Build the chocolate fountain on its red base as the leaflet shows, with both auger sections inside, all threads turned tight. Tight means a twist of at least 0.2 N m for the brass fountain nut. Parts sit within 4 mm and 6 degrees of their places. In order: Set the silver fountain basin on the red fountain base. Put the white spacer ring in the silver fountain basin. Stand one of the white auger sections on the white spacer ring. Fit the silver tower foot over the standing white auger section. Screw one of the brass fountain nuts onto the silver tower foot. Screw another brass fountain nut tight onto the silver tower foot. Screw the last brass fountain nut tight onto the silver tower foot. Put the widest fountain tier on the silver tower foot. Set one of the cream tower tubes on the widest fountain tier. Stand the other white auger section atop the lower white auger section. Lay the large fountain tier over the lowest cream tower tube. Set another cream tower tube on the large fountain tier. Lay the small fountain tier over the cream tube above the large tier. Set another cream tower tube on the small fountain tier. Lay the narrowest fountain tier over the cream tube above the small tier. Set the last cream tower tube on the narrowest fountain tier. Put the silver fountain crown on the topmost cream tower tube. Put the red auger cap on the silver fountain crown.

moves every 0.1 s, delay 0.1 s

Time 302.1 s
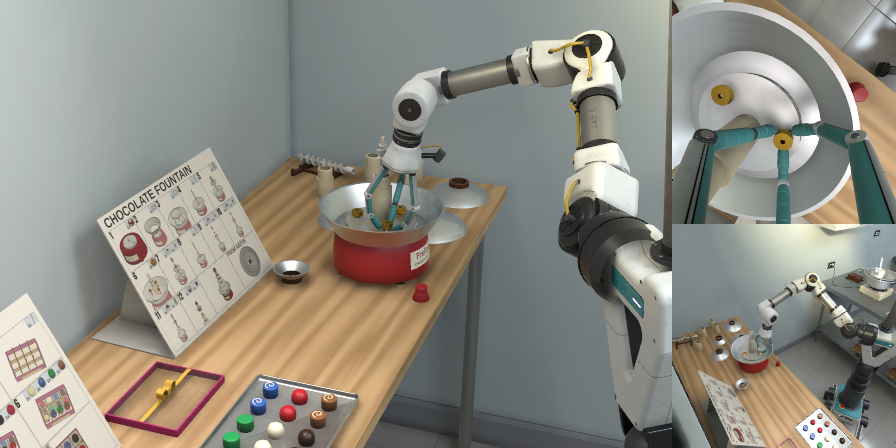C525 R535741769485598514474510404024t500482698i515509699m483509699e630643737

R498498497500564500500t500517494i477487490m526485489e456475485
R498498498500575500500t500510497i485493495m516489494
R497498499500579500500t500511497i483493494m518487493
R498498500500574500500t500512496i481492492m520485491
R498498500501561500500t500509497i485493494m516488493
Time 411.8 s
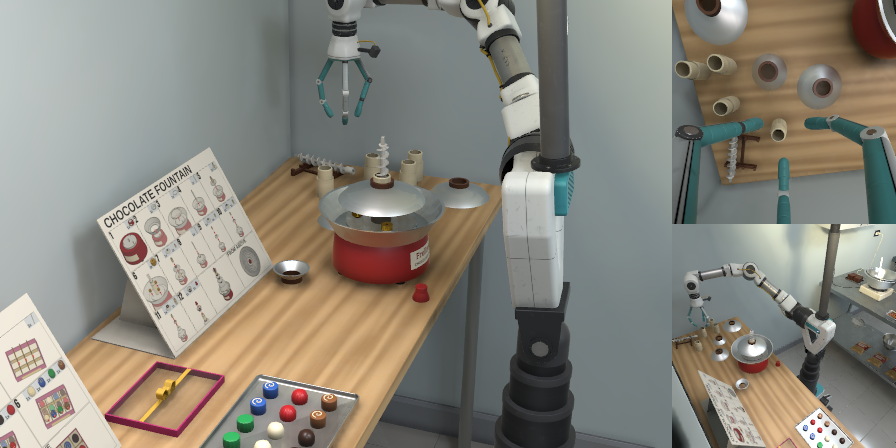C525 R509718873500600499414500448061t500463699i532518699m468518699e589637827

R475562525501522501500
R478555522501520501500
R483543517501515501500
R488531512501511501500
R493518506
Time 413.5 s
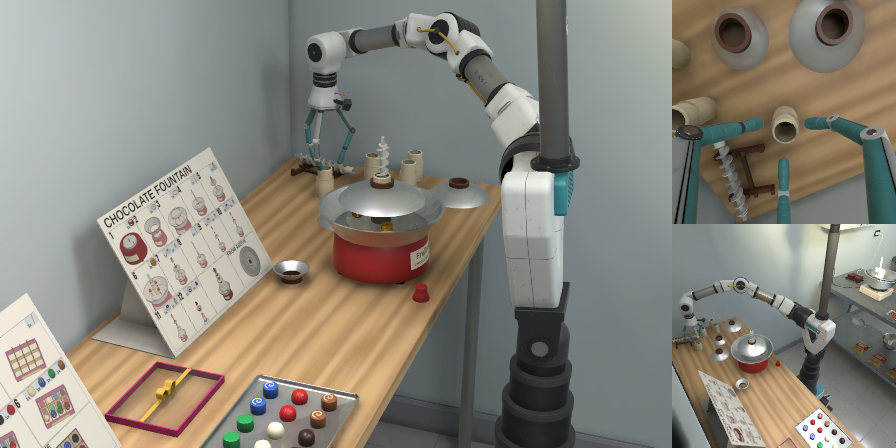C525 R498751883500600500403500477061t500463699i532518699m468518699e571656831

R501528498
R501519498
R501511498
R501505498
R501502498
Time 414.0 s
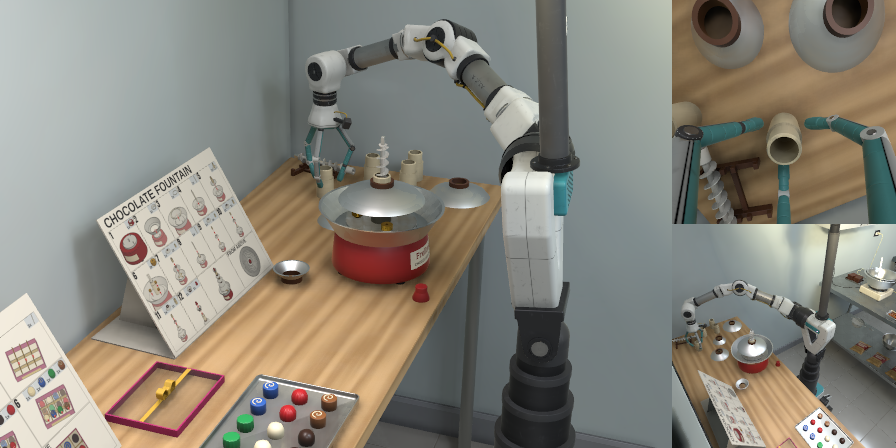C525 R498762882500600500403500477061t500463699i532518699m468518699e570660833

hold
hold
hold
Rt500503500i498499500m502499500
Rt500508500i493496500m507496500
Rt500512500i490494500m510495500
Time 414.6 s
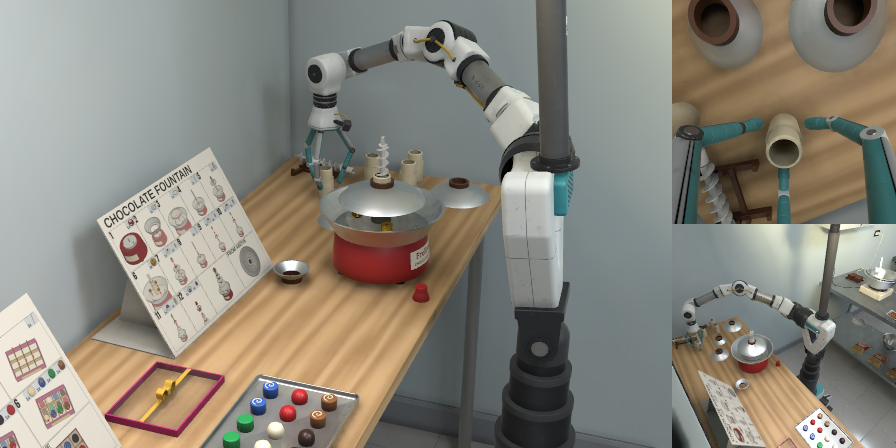C525 R498763882500600500403500477058t500465699i531518699m469518699e570660833

Rt500506500i495497500m505498500
Rt500506499i493496499m507496499
Rt500512496i484491495m516491495
Rt500520494i475486491m525486491
Rt500520494i475485491m525486491
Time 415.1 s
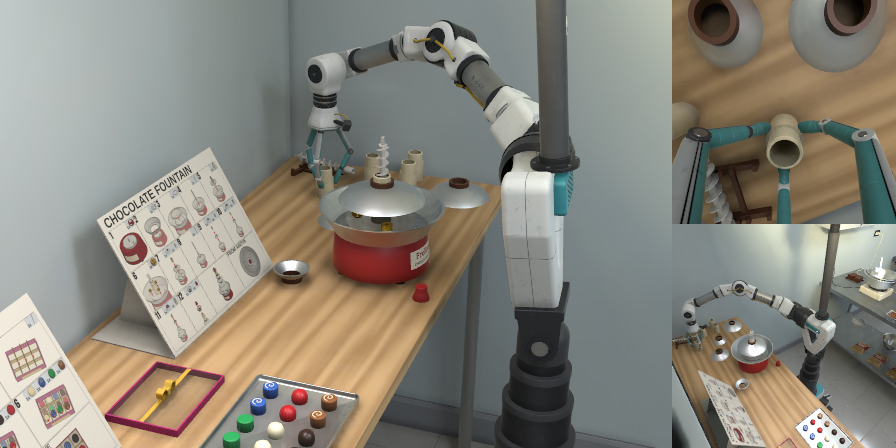C525 R498763882500600500403500477039t500475699i523513699m478513699e570660833

Rm524485491
Rt500518495
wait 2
R501494498
R501489498
R501481498
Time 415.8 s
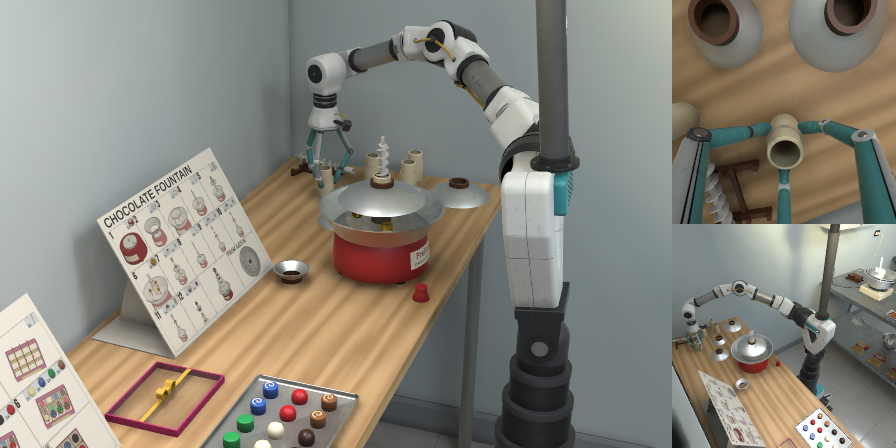C525 R498763882500600500403500477038t500476698i522513699m478513699e570660833

R502473497500499500500e502497500
R503465493500497500500e505491499
R505459488500494500500e509485498
R508457479500490500500e515478496
R510457470500485499500e520475495
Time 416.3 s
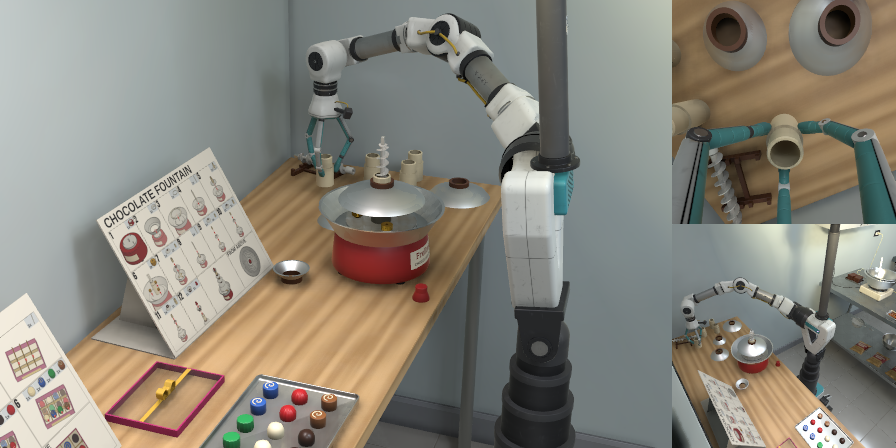C525 R499752880500600500403500474038t500476698i522513699m478513699e574654831

R513458461500481499500e525471494
R515459455500477500500
R517459451500475500500
R517459450500475500500
R517460449500475499500
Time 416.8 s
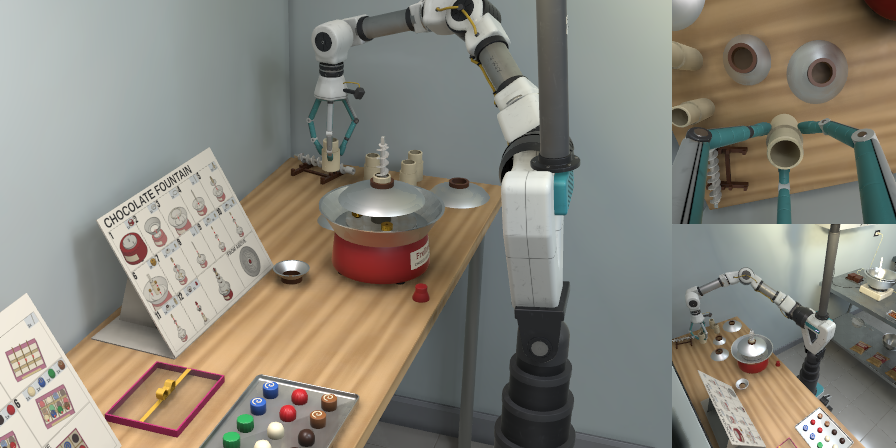C525 R503738867500600501412500452038t500476698i522513699m478513699e584643829

R517460449499474499500
R517460449499474499500
R517460449499474499500m525486491e528489497
R517460450500474500500e528495501
R517461449500474500500e527496501
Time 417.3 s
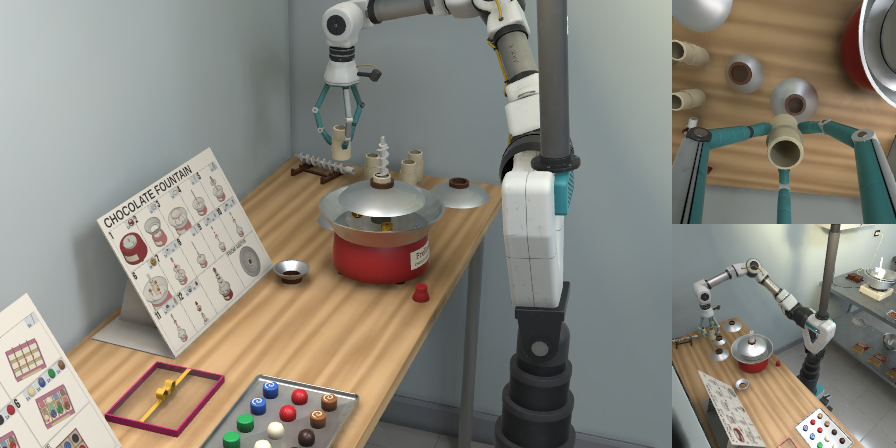C525 R509723849500600500434500425038t500476698i522513699m478513699e596633825

R517461450500474500500e524494498
R517460449500474499500e520492494
R517460449500474499500e518491493
R517460449499475499500
R518460450499475499500
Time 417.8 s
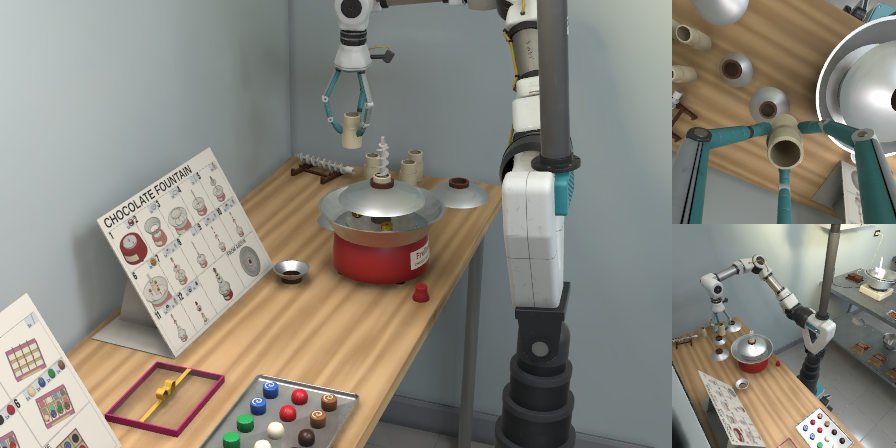C525 R516708830500600501463501407038t500476698i522513699m478513699e606630824

R518460450499474499500
R517461450500474499500
R517461449500474500500
R517461449500474500500
R517462449499474500500
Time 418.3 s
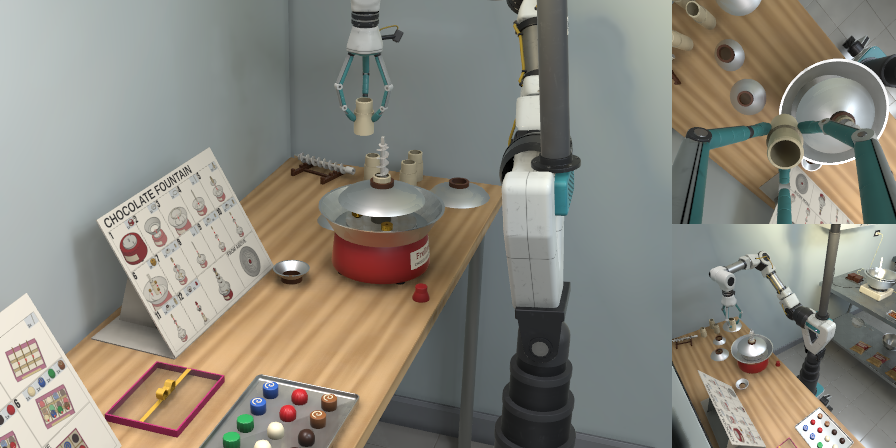C525 R522693811500600501496501400038t500476698i522513699m478513699e611625819

R517466449499474499500
R517473450500475499500
R516483454500477500500
R514491459500479500500
R511499468499484500500e501503503
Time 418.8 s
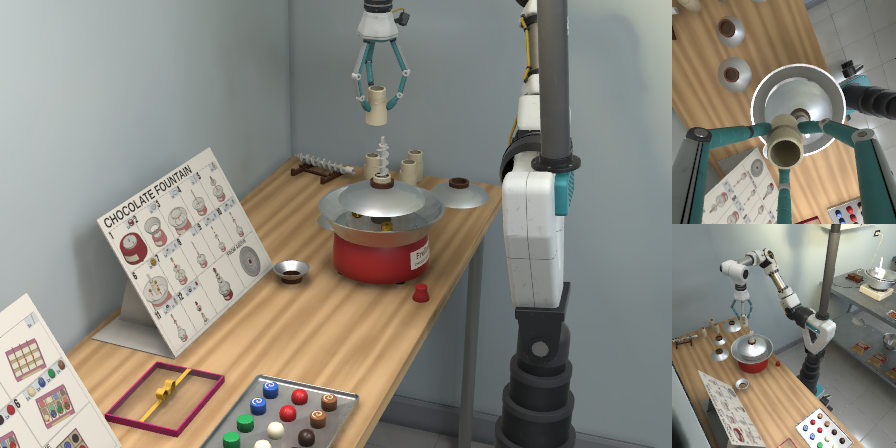C525 R529681790500600501533501405038t500476698i522513699m478513699e614620814

R508502476499488500500t500517495i475485490e500505505
R505503485
hold
hold
hold
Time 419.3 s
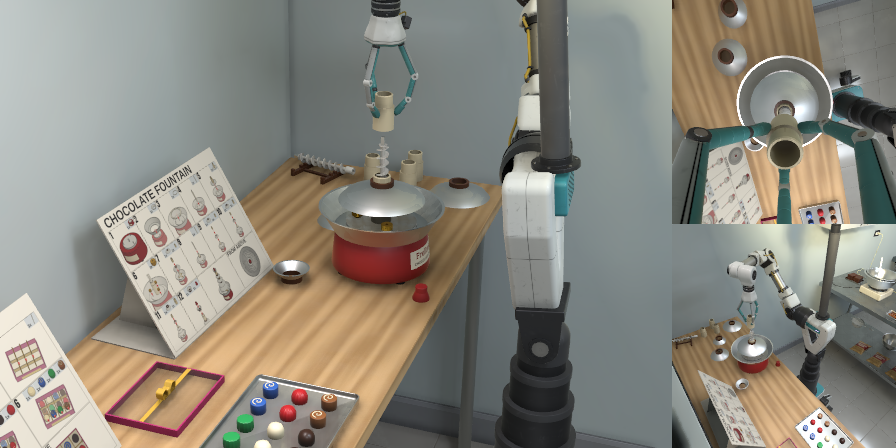C525 R531682783500600500545500411038t500476698i522513699m478513699e614621815

hold
R501501498
R501504498
R501511498499499499500
R500518499
R500526499
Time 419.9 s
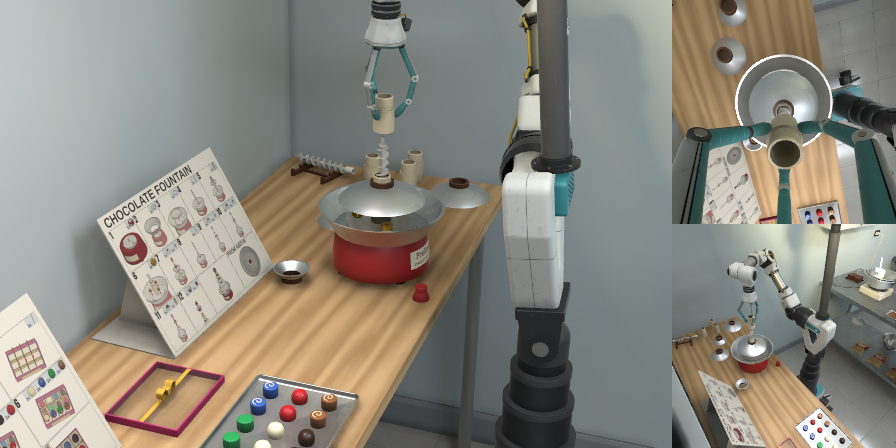C525 R531683783500600500545500411038t500476698i522513699m478513699e614621815

R500532499
R501537498
R501541498
R501541498e496514515
R501539499
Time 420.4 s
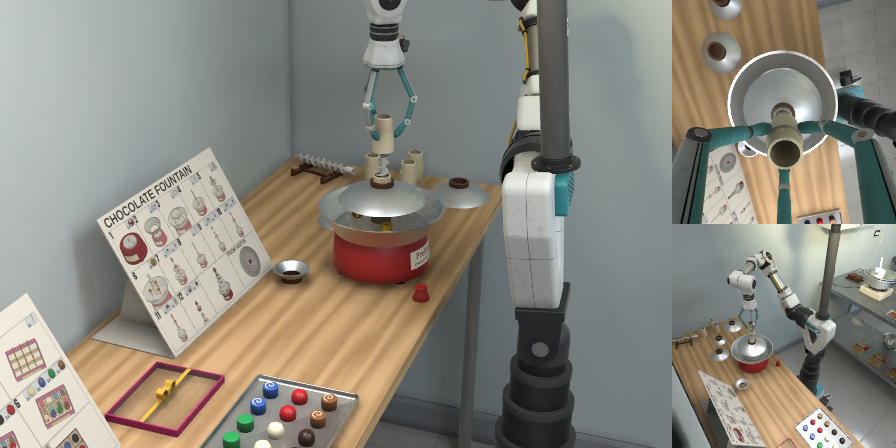C525 R531696783501600499546498411038t500476698i522513699m478513699e613624818

R501532499
R501525499
R501518498
R501513498
R501509498
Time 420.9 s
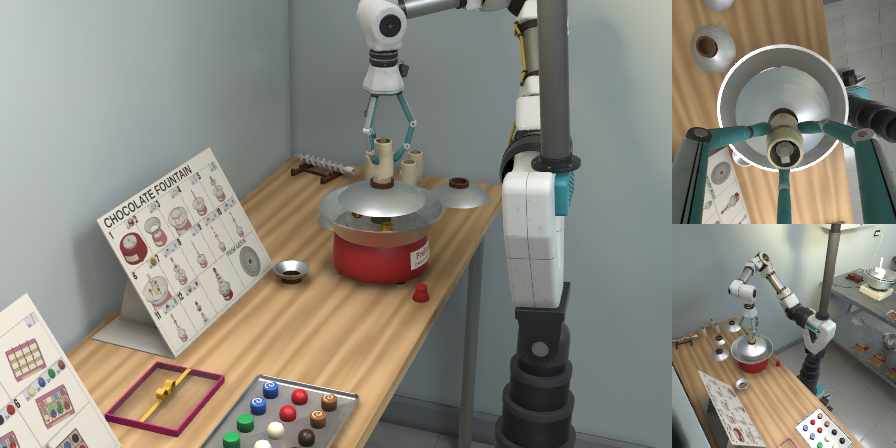C525 R531709783501600499546498411038t500476698i522513699m478513699e611627822

R501506498
hold
hold
hold
R501499499
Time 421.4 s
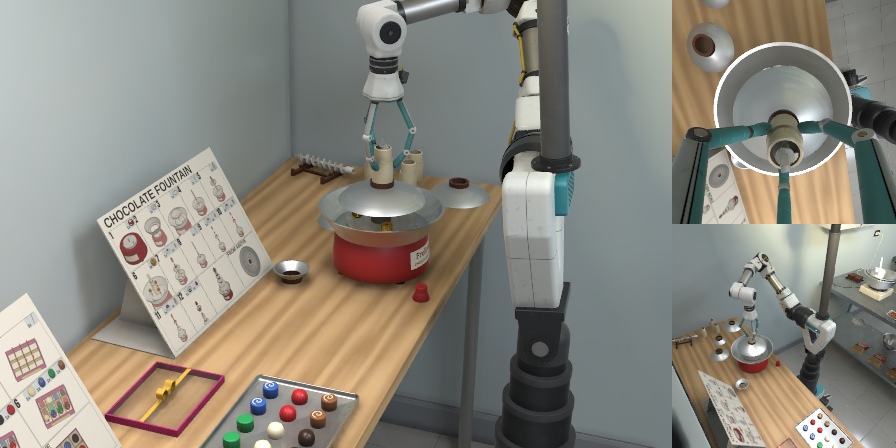C525 R531712783501600499546499411038t500475698i522513699m478513699e610628822

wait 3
Rt500513497i481489494m519489494
Rt500504499i493496498m506496498
Rt500499500i501500500m499500500
Rt500499500i501501500m499501500
Rt500499500i501501500m499501500
Rt500498500i502501500m499501500
Rt500494500i505503500m495503500
Rt500492500i507504500m493504500
hold
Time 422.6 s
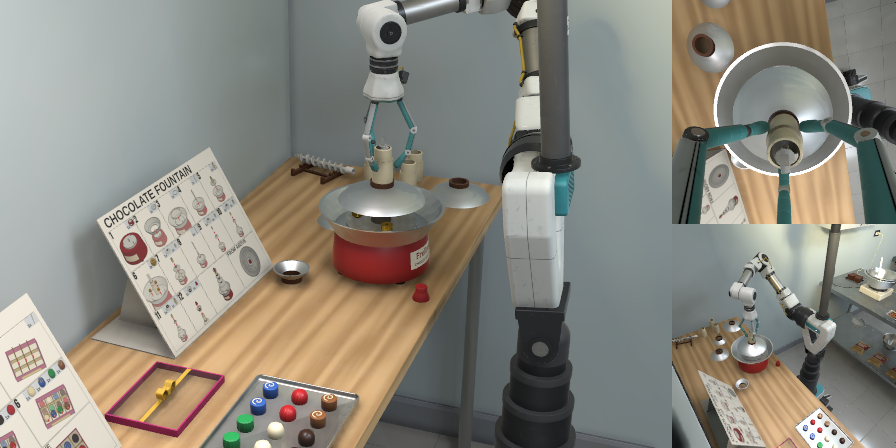C525 R531712783501600499546498411050t500469699i527516699m473516699e610628822

Rt500497501
hold
Rt500499501
Rm500500501
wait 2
R501494498
R501487498
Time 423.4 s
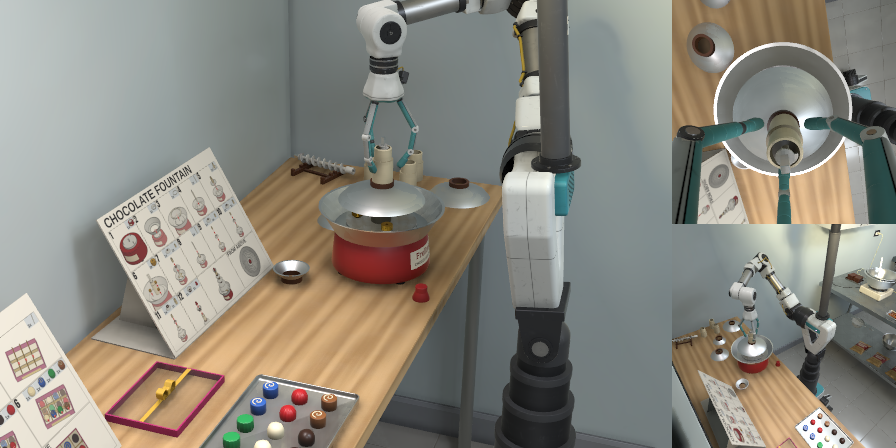C525 R531712783501600499546498411060t500464700i531518699m469518700e610628822

R501474498
R501464498
R501457498
R500455498
R500460498e504495494
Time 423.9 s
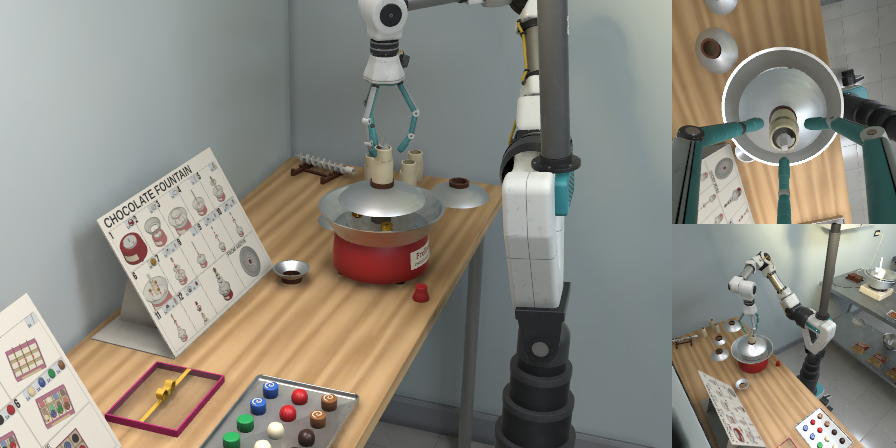C525 R531701783501600499546498411060t500464700i531518699m469518700e612626820

R501469498e502497497
R501481499
hold
hold
hold
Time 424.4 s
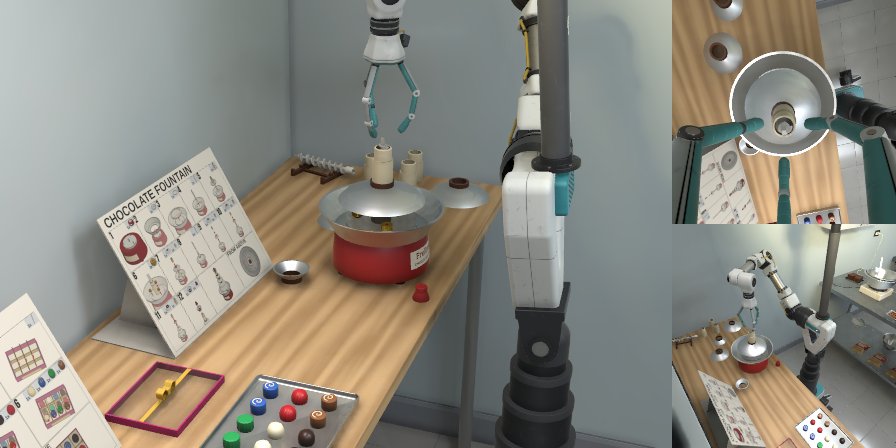C525 R531691783501600499546498411060t500464700i531518699m469518700e613623818

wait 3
R500494502t500505500i497498501m504497500
R500490508
R499486519i496498501
R498485531t500506498i494496498m507496498
R496488546t500500499i499499500m501500500
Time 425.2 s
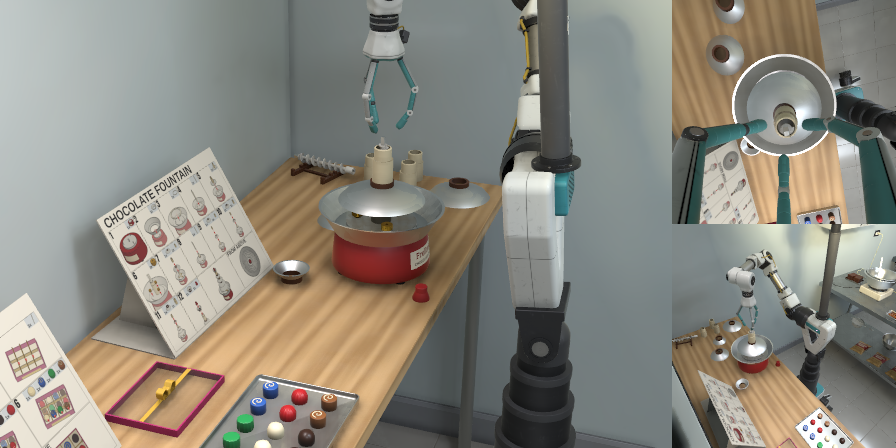C525 R531689785501600499546498411051t500468700i528516700m472516700e614624818

R495492558t500499500m499501500
R494498567
R494503571e501523521
R494507573e499524520
R494509572e497522518
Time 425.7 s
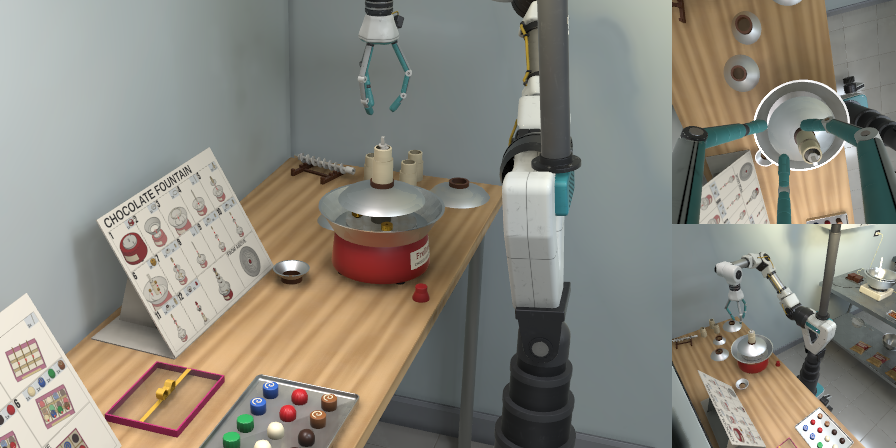C525 R529687807501600498546498411050t500469699i527515700m473516699e615629824

R495509567e495519515
R496507559
R497506546
R498504533
R499502519
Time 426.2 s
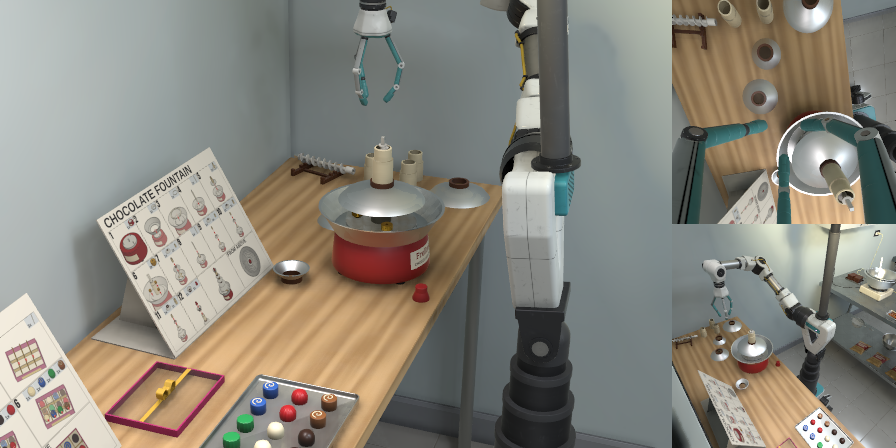C525 R526691832501600498546497411050t500469699i527515700m473516699e613636829

hold
hold
hold
hold
B500499501
B498493506
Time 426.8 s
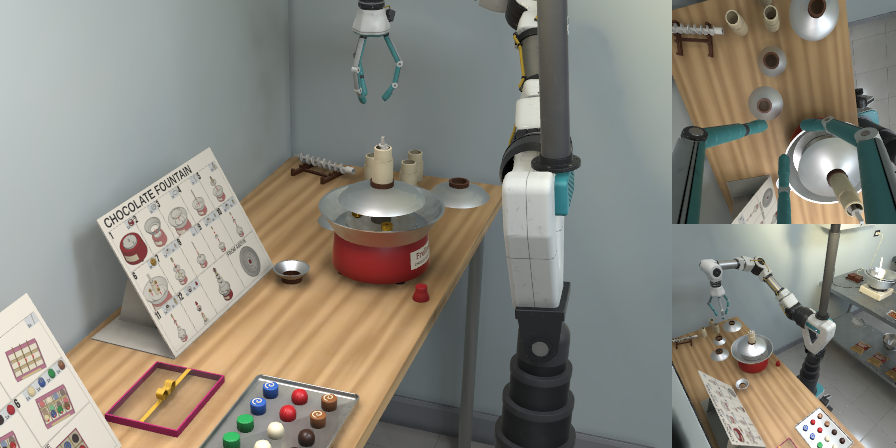C525 R526691838501600499546498411050t500469699i527515700m473516699e613637830

B496481516
B493467527
R502501505 B491455537
B490447544
B489444547
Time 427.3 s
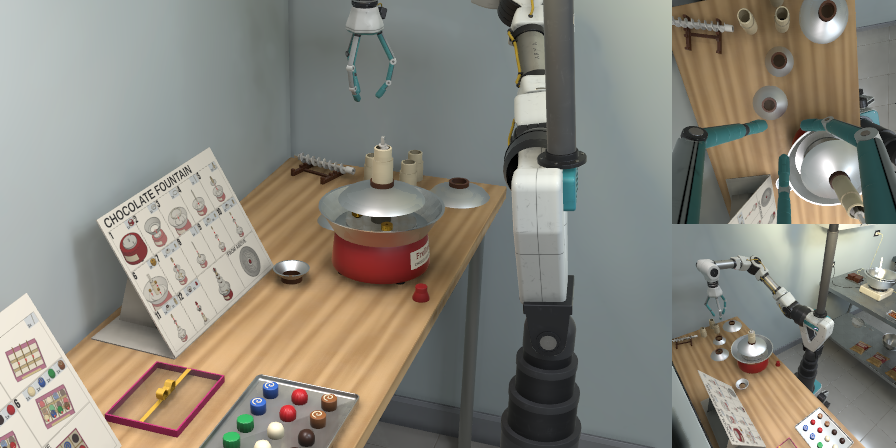C525 R521691841501600499552499415050t500469699i527515700m473516699e609637841

B489445547
R501498498 B490449545
B491456538
B493467529
B496480518
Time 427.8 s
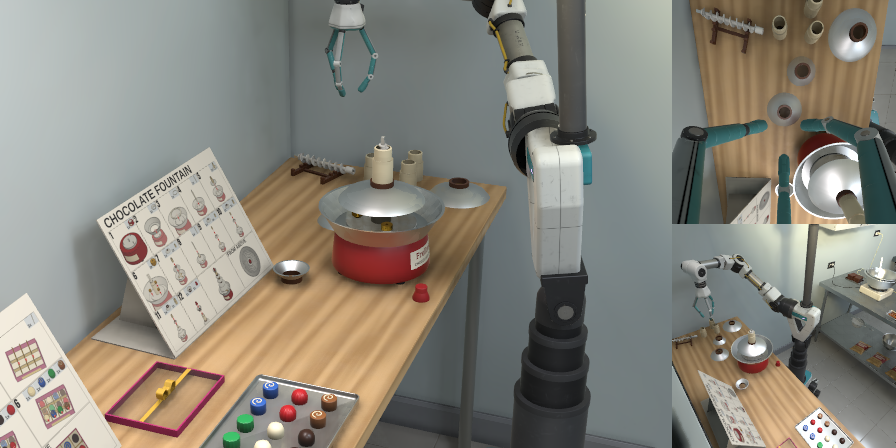C525 R511692853501600498565498424050t500469699i527515700m473516699e598637864

hold
hold
hold
hold
hold
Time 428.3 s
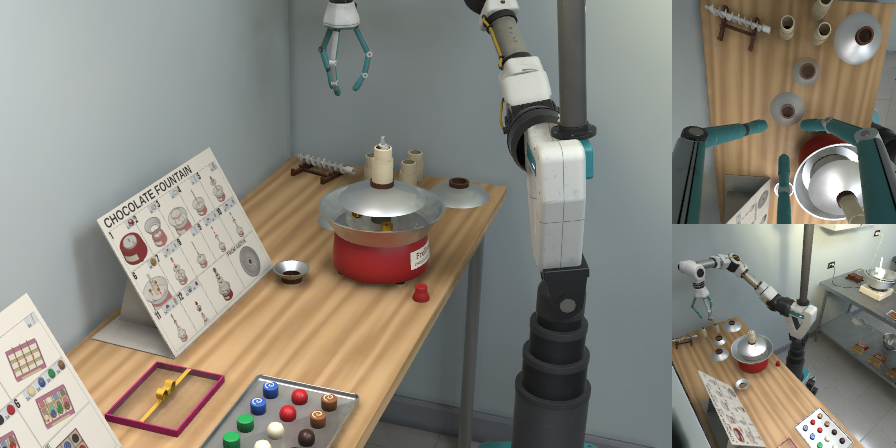C525 R509691852501600500568499426050t500469699i527515700m473516699e595635867

hold
hold
hold
hold
hold
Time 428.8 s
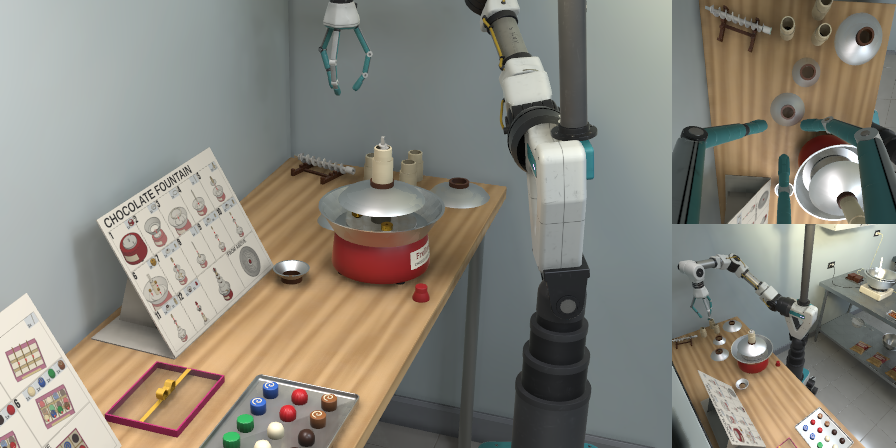C525 R509691854501600499568498426050t500469699i527515700m473516699e595637868

R500503503500498500500
R499508510501496499500
R496518521501493499500
R493527531502489498500
R490537542502486497500
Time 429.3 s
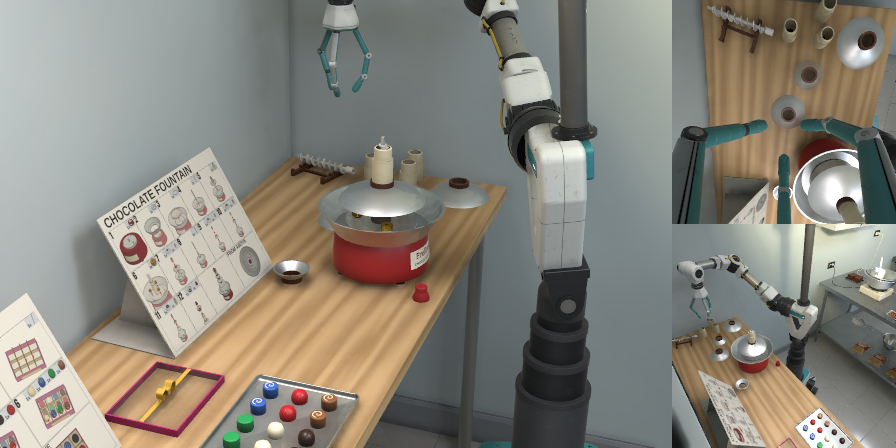C525 R508693856502600500570498429050t500469699i527515700m473516699e594638869

R488544550503483497500
R487548555503481496500
R487550557504480497500
R487550558504480497500
R487550558504480497500
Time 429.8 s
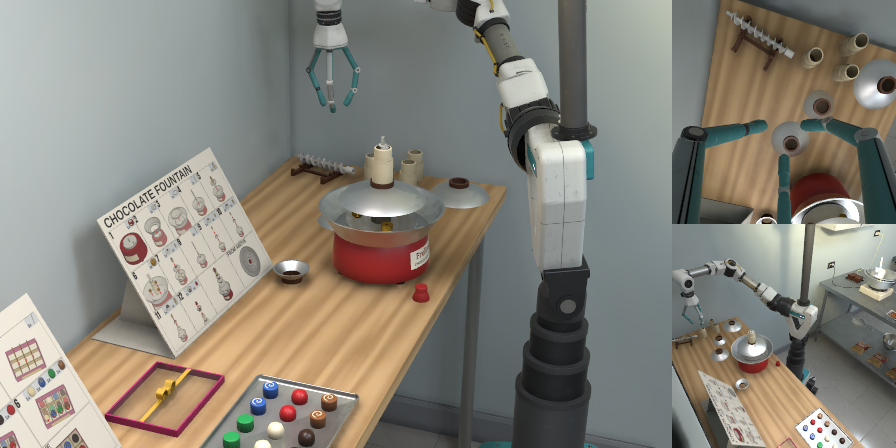C525 R504710875506600503584496445050t500469699i527515700m473516699e589645872

R487550558504480497500
R487550558504480497500
R487550558504480497500
R488550557504480497500
R489546553504482497500
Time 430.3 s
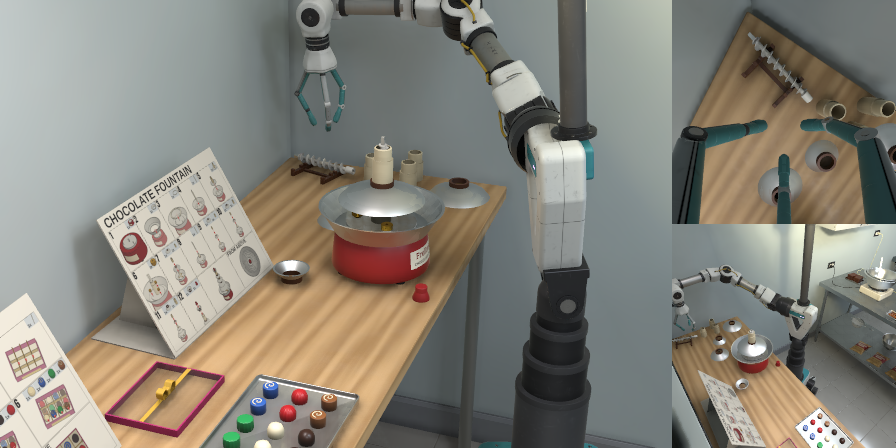C525 R498730898510599509595494469050t500469699i527515700m473516699e580653874

R490541547504484497500
R492531536503487498500
R495522525503490499500
R498512515
hold
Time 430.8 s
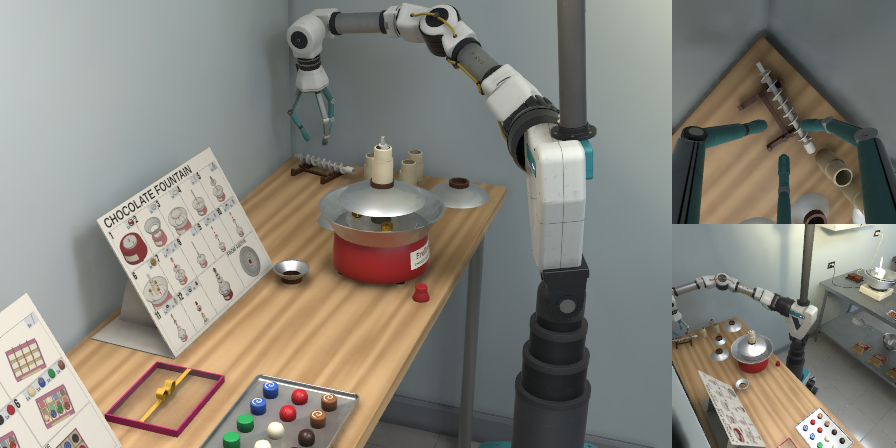C525 R494746916511598514599490489050t500469699i527515700m473516699e570662873

hold
hold
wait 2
R502503499
R502508499500501500500
R503518501
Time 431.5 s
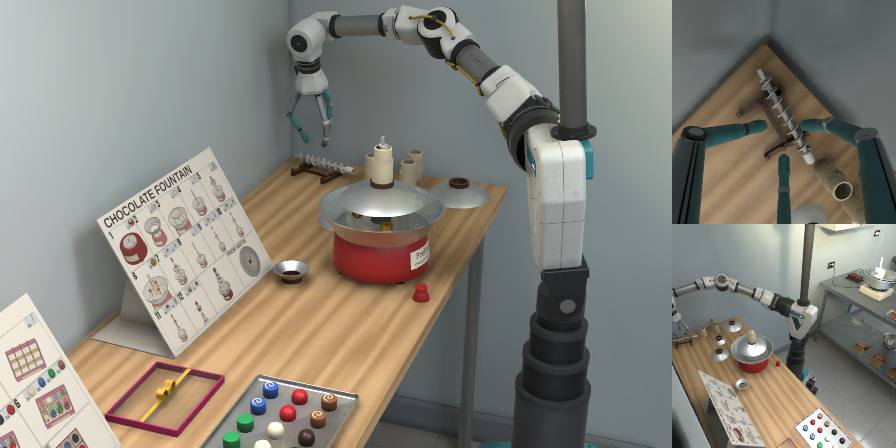C525 R493748918511598516599491491050t500469699i527515700m473516699e569663873

R504527502500502500500
R505533504e493524505
R506535504
R505532504
R505526503
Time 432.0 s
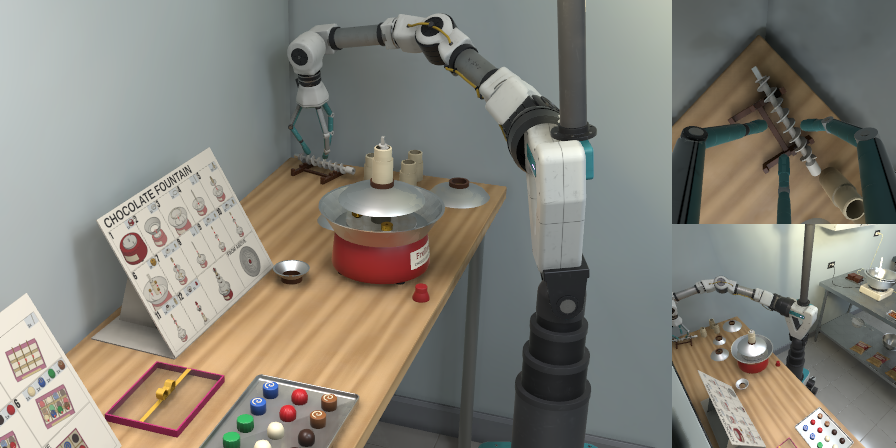C525 R494759920511598516599490489050t500469699i527515700m473516699e568669874

R504518501
R503511500
R503505499
hold
R502500498
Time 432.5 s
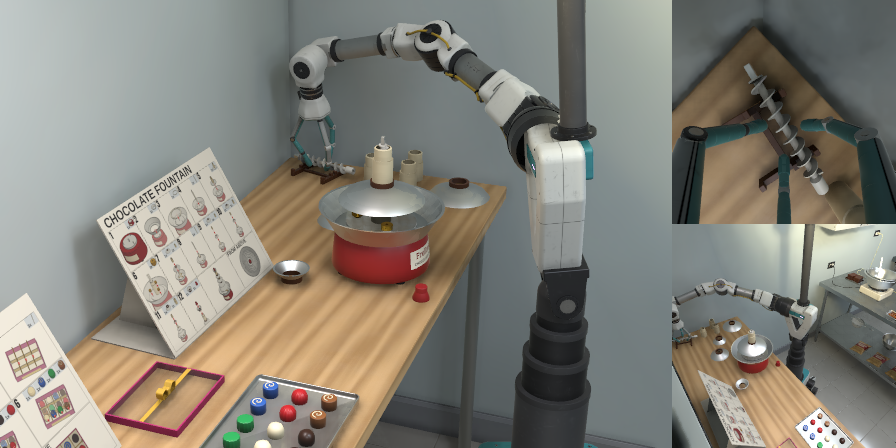C525 R495765921511598516599490489050t500469699i527515700m473516699e568672875

hold
hold
Rt500505500i494497500m505497500
Rt500511500i490494500m510494500
Rt500512500i489494500m510494500
Rt500500499i498499498m501499499
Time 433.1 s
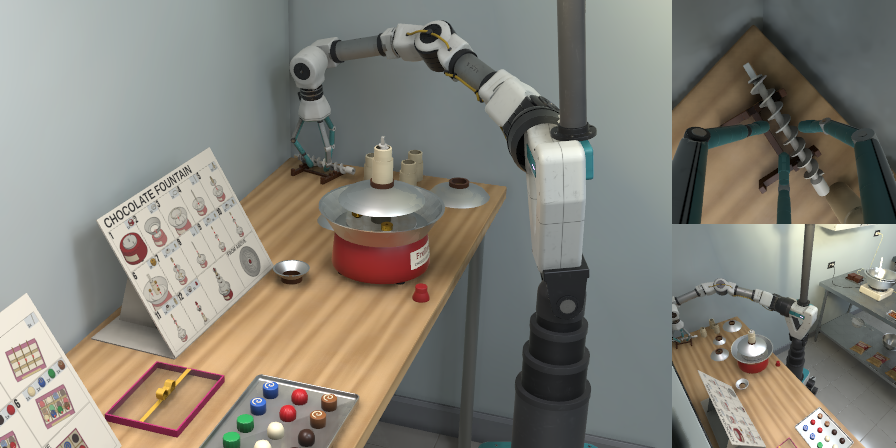C525 R495766921511598516599491489039t500474699i522513700m478513700e568672875

Rt500501498i493496496m504498497
Rt500502498i492494496m505498497
Rt500506499i490494498m507498499
Rt500506499
Rm507499499
Ri489493497
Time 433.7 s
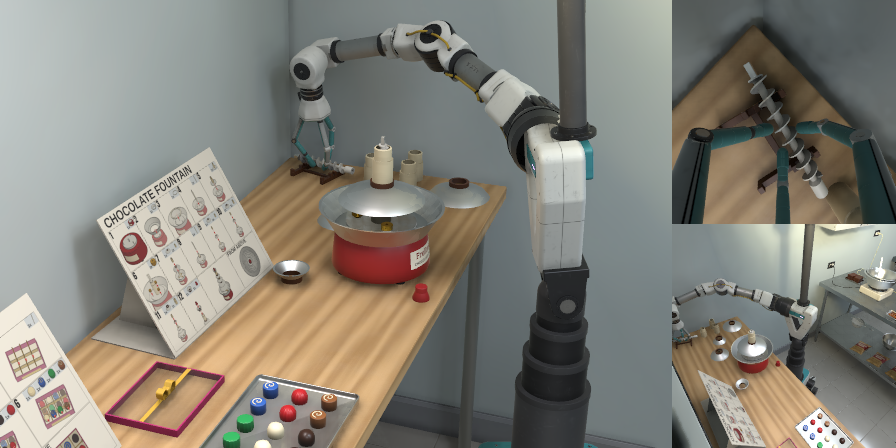C525 R495766921511598516599490489032t500478698i521512700m481509699e568672875

hold
Rm507500498
hold
R502496499
R502493499
R502487499t500505499m507498498
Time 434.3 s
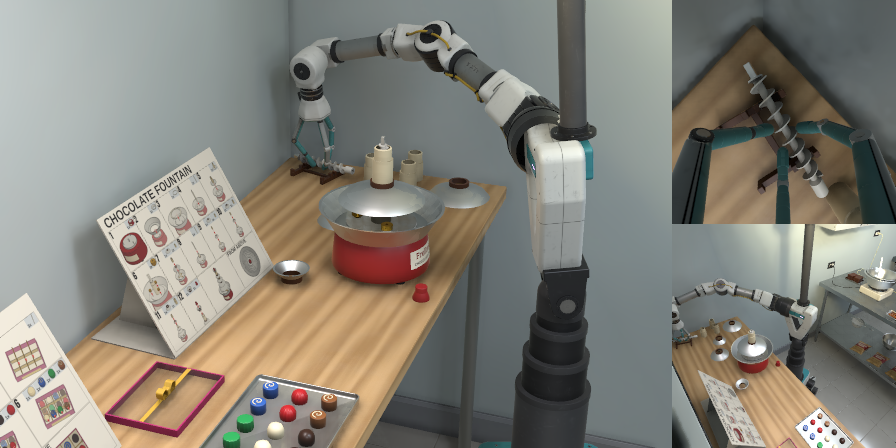C525 R495766921511598516599491489031t500478698i521512700m482509698e568672875

R502479498
R501471498
R502465498
R502463498
R502464498
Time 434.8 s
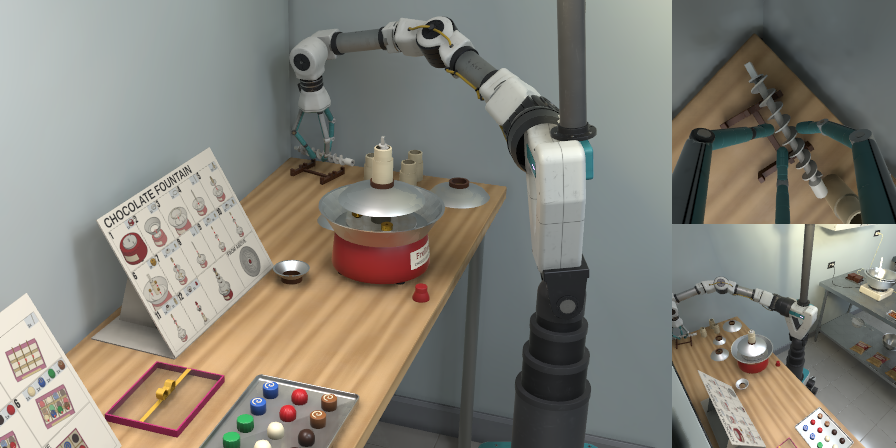C525 R495759921511598516599491489030t500479698i521512700m482508698e569669875

R502469498
R502476498
R501483498
hold
R502494498
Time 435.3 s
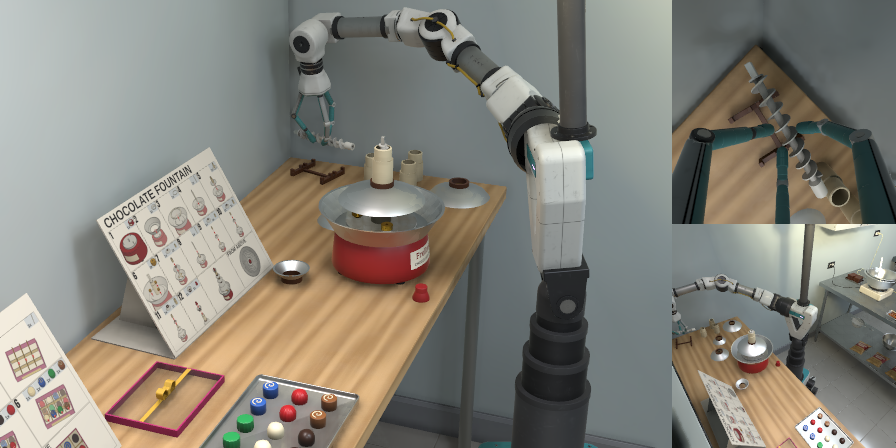C525 R495748921511598516599491489030t500479698i521512700m482508698e570665874

Rm507500499
hold
hold
hold
R503496493
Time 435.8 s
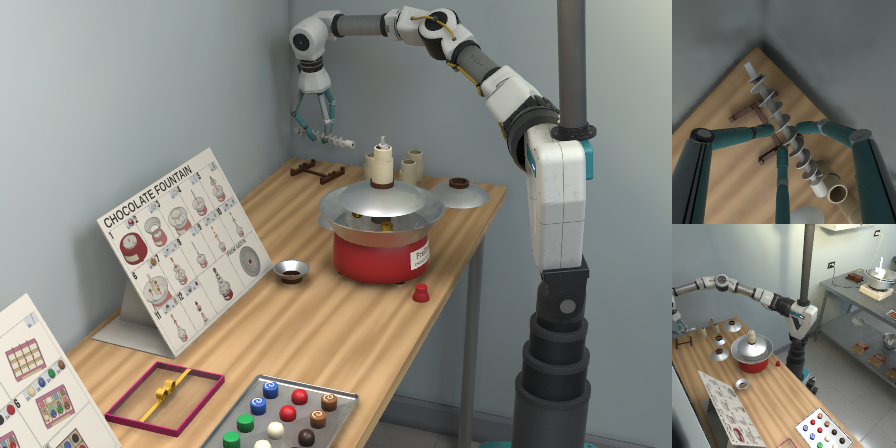C525 R495747921511598516599490489030t500479698i521512700m482508698e570664873

R504493486
R507491474
R510491462
R513493449e522491507
R515495439t500504499m507501498
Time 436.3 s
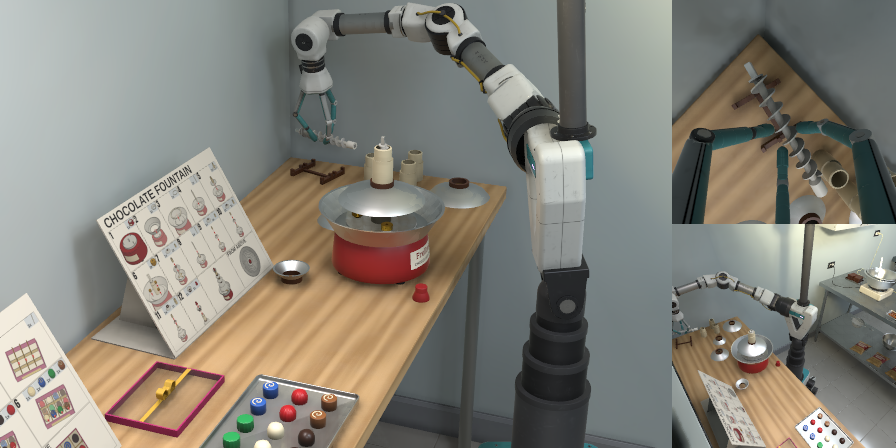C525 R497745912511598516599491489030t500479698i521512700m482508698e576660875

R517498432
R517500429
R518502428m506498498
R518503429
R517503434
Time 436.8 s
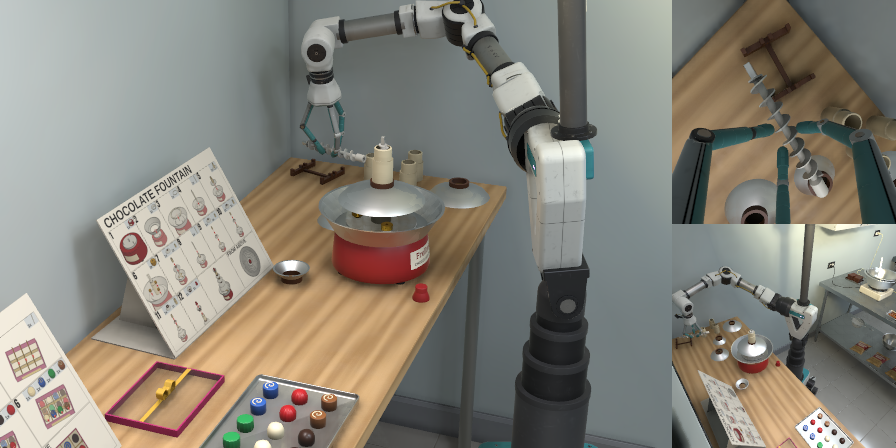C525 R502746888511598517599491489030t500479698i521512700m483508698e583657876

R515502441
R512501454
R509501466
R506500480
R503499489m506501499
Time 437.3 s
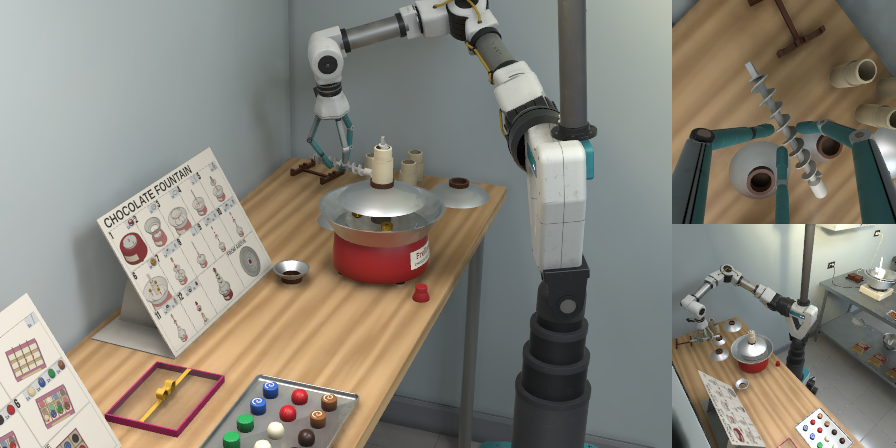C525 R507747869511598516599491489030t500479698i521512700m483507698e585653875

hold
R501498498499500500500
hold
hold
hold
